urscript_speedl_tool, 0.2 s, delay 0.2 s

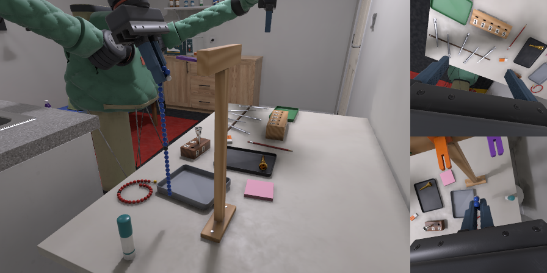R -84 83 485, 37 91 -17, -41 0 -91, 8. L 254 6 1104, 0 100 0, -23 0 -97, 110. Camera 422, 0 40 92, 100 1 0

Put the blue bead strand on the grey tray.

speedl(in_tool([-0.072, -0.133, 0.015, 0.00, 0.00, 0.00]), a=5) # right
rq_move(254) # right
speedl(in_tool([0.000, 0.000, 0.000, 0.00, 0.00, 0.00]), a=5) # left
rq_move(0) # left
